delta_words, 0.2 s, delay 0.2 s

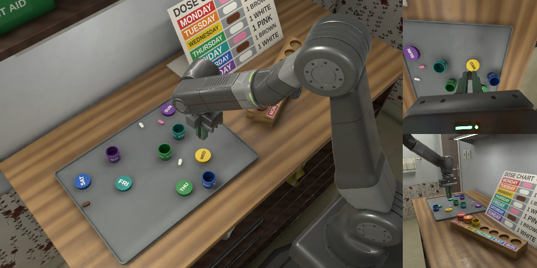R -13 906 652, -1 100 0, 75 0 -66, 9. Base. Camera 1856, -1 81 58, 100 2 0

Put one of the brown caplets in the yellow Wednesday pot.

R right 71 away 75 ccw 4 close 9 B500500500
